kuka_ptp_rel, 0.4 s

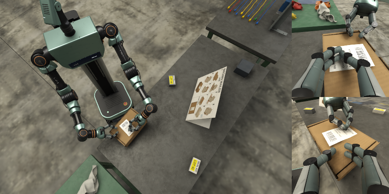R joints 27 -1 65 59 -81 7, 600 -33 899, 17 85 -49, 98 -19 1, 20, tips 0 -19 145, 12 18 146, -12 17 146. L joints 38 4 48 63 -82 0, 640 72 902, 15 -86 -50, -99 -17 -1, 0, tips 0 5 145, 12 -4 146, -12 -4 145. Torso joints 751. Base. Camera 962 121 2093, -39 13 -91, 44 90 -6

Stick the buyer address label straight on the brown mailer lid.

R: GRIP(20.4)
R: SET_index({index_x 0.0, index_y 0.5, index_z 1.0})
R: SET_middle({middle_x 0.0, middle_y 1.3, middle_z 1.3})
L: PTP_REL {A1 -1.55, A2 0.09, A3 2.35, A4 0.27, A5 0.88, A6 1.51}
L: GRIP(0.5)
